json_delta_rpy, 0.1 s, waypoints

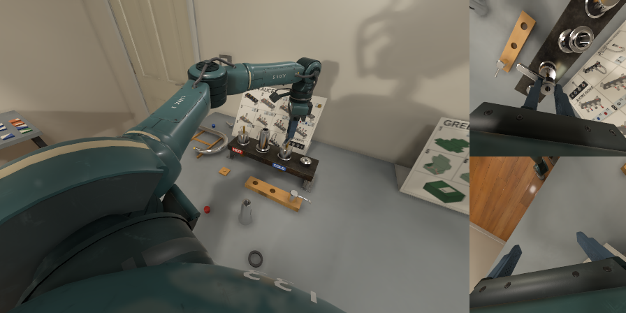R 418 -308 394, 0 1 -100, 42 91 1, 110. L 598 304 211, 0 0 -100, 79 61 0, 27. Base. Head 47 40. Camera 87 62 532, 52 56 -64, 73 -68 0

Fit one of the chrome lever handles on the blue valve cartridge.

{"right": {"position": {"x": -0.4, "y": 1.0, "z": -0.3}}, "left": {"position": {"x": -1.5, "y": -0.3, "z": -32.6}, "rotation": {"roll": 0.0, "pitch": 0.1, "yaw": 0.0}, "grip": 0.18}, "base": {"forward": -0.7, "left": 0.3, "turn_left": 0.0}, "head": {"pan": -0.2, "tilt": 0.0}}
